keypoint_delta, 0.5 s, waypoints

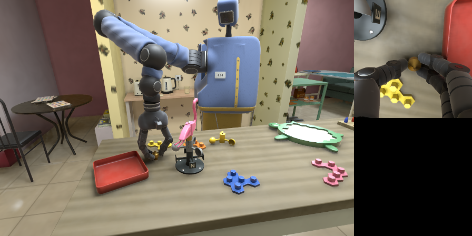R -97 372 635, 0 100 0, -94 0 -33, 16, tips 0 -21 176, 15 19 178, -15 18 178. Camera 403, -1 34 94, 100 4 0

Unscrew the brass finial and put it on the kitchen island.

R500505500485500494514501505t500508498i500493498m500494498
